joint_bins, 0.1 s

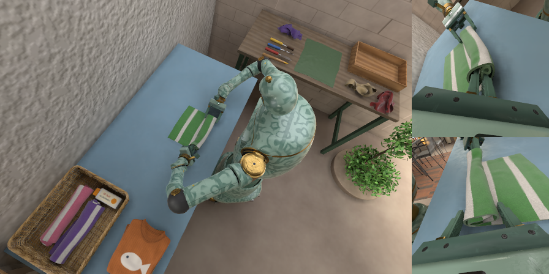R joints 56 60 -86 113 -67 34 -91, 366 -104 21, -1 87 -50, 100 2 2, 74. L joints 100 54 -140 112 5 28 158, 376 133 34, -1 -88 -48, -58 39 -71, 7. Torso joints 275. Base. Camera 232 576 1148, 9 -43 -90, -90 -43 12

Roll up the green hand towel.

128 129 128 129 128 128 128 152 128 128 128 128 128 128 128 11 128 128 128 128
